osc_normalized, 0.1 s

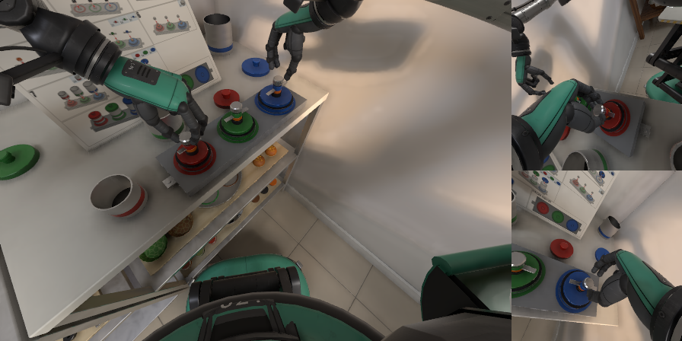R 587 -138 118, 6 3 -100, 90 43 7, 35, tips 15 22 124, 24 71 125, 7 72 125, -10 40 66, -22 39 59. L 419 86 92, -1 -6 -100, 9 99 -6, 18, tips 16 -31 124, 24 -64 125, 5 -63 125, -10 -41 58, -21 -40 53. Base. Camera 181 -11 352, 49 -10 -87, -14 -99 4

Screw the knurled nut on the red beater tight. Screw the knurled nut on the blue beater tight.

[0.000, 0.000, 0.000, 0.000, 0.000, 0.000, 0.27, 0.000, 0.000, 0.000, 0.000, 0.000, 0.000, 0.000, 0.000, 0.000, 0.000, 0.000, 0.000, 0.000, 0.000, 0.000, 0.002, 0.000, -0.002, -0.001, -0.003, -0.334, 0.94, 0.000, 0.000, 0.000, 0.000, 0.000, 0.000, 0.000, 0.000, 0.000, 0.000, 0.000, 0.000, 0.000, 0.000, 0.000, 0.000, 0.000, 0.000]
